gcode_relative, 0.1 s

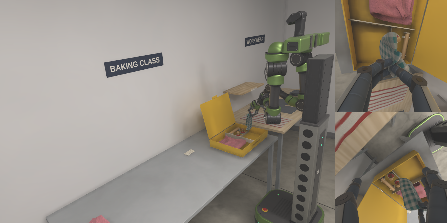R 426 -294 265, 13 15 -98, -86 52 -3, 126, tips 0 -75 145, 12 74 146, -12 74 147. L 425 -102 247, 37 -4 -93, 93 3 37, 0, tips 0 5 145, 12 -6 147, -12 -6 147. Base. Camera -573 1759 1040, 73 -61 -32, -67 -74 -10

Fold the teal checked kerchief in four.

T2 G91 G1 X4.7 Y13.8 Z0.7 A-0.1 B0.3 C0.2 S0.0
